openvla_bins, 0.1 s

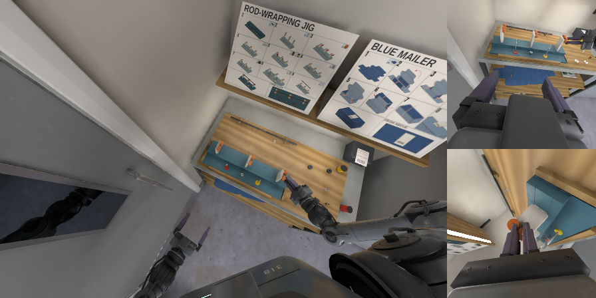R 335 162 830, -35 -60 72, -26 80 53, 12. L -111 320 687, 47 -57 68, 86 48 -18, 94. Base. Camera 957, 0 -36 -93

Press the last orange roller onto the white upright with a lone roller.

130 133 122 128 128 128 110 128 128 128 128 128 128 255 128 128 128
